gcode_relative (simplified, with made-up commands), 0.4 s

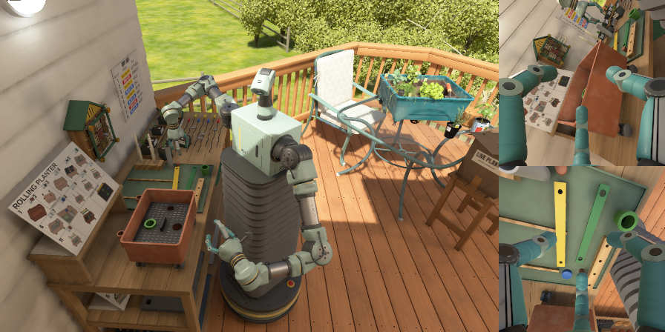R 200 -528 1020, -8 0 -100, -55 83 5, 70, tips 0 -43 147, 37 21 147, -37 22 147. L 390 154 1077, -11 -99 0, -86 10 -50, 67, tips 0 42 146, 36 -21 147, -36 -21 146. Base. Camera 779 832 1999, -50 -61 -61, -78 62 1

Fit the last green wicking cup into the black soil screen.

T1 G91 G1 X-68.4 Y12.7 Z-57.6 A0.3 B0.0 C7.5 S70.3
T2 G91 G1 X0.0 Y0.0 Z0.0 A0.0 B0.0 C0.0 S67.5
